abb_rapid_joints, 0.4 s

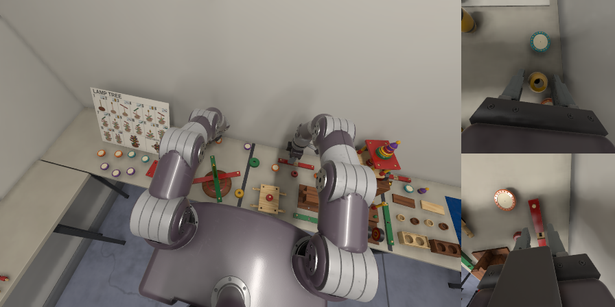R joints -3 72 17 59 0 31 -87, 545 -164 58, 0 0 -100, 100 0 0, 37. L joints 1 77 30 40 -50 36 -64, 563 299 30, 12 45 -89, 97 -25 0, 54. Torso joints 857. Base. Camera 10 17 916, 49 13 -87, 25 -97 0
T_ROB_R: MoveAbsJ [-3.0,72.4,16.8,59.2,0.0,31.1,-87.2], vmax, fine, tool0;
T_ROB_R: g_MoveTo 36.9;
T_ROB_L: MoveAbsJ [1.1,77.0,29.6,40.2,-49.7,35.9,-64.0], vmax, fine, tool0;
T_ROB_L: g_MoveTo 53.9;
Set_torso [856.9];
Set_base [0.0,0.0,0.0];

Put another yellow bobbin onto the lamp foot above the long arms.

T_ROB_R: MoveAbsJ [-3.0,72.5,16.8,59.2,0.0,31.2,-87.2], vmax, fine, tool0;
T_ROB_L: MoveAbsJ [1.1,78.6,29.1,39.1,-50.0,35.6,-63.7], vmax, fine, tool0;
Set_base [0.0,0.2,0.0];
